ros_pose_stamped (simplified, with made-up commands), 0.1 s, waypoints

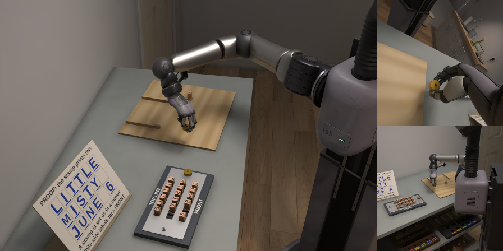R 287 -422 75, 0 0 -100, 0 100 0, 19, tips 12 22 104, 20 55 105, 5 53 105, -8 34 50. Base. Camera 1001 448 935, -51 -61 -61, -77 64 0
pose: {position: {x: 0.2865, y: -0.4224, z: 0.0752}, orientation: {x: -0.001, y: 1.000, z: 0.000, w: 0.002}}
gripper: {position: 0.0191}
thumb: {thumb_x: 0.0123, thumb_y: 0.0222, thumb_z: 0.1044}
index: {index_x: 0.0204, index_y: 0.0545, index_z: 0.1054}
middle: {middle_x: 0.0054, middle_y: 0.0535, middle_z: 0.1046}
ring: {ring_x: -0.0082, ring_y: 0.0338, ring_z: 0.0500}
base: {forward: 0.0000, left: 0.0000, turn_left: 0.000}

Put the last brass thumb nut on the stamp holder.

pose: {position: {x: 0.3323, y: -0.3822, z: 0.0766}, orientation: {x: -0.312, y: 0.950, z: 0.001, w: 0.002}}
gripper: {position: 0.0041}
thumb: {thumb_x: 0.0133, thumb_y: 0.0360, thumb_z: 0.1005}
index: {index_x: 0.0194, index_y: 0.0475, index_z: 0.1034}
middle: {middle_x: 0.0046, middle_y: 0.0475, middle_z: 0.1027}
ring: {ring_x: -0.0082, ring_y: 0.0348, ring_z: 0.0480}
base: {forward: 0.0006, left: -0.0002, turn_left: 0.001}
